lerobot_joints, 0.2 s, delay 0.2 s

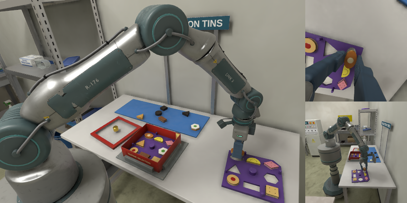R joints 51 57 81 7 38 40, 459 -502 46, 9 0 -100, 99 -11 9, 30. Torso joints 231. Base. Camera -177 -444 611, 80 37 -48, 36 -93 -11
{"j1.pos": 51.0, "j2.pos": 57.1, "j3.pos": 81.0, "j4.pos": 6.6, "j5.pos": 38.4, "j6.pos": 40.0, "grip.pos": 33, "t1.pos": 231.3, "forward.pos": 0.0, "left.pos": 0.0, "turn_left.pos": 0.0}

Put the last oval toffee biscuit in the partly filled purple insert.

{"j1.pos": 51.0, "j2.pos": 58.8, "j3.pos": 80.6, "j4.pos": 6.8, "j5.pos": 37.1, "j6.pos": 39.8, "grip.pos": 29, "t1.pos": 231.3, "forward.pos": -0.1, "left.pos": 0.3, "turn_left.pos": 0.0}
